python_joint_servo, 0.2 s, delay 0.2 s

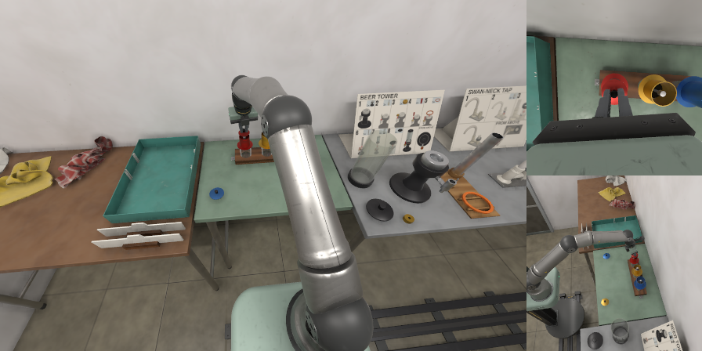R joints -12 49 3 61 -4 54 6, 743 159 179, 26 4 -96, 15 -99 0, 12. Torso joints 516. Base. Camera 9 143 724, 64 -6 -76, -9 -100 0
arm.servo_j([-0.203, 0.860, 0.049, 1.072, -0.070, 0.945, 0.111])
arm.gripper.move(0.012)
torso.move(0.516)
base.move(0.000, 0.000, 0.000)

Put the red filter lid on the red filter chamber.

arm.servo_j([-0.206, 0.875, 0.047, 1.096, -0.071, 0.906, 0.115])
arm.gripper.move(0.007)
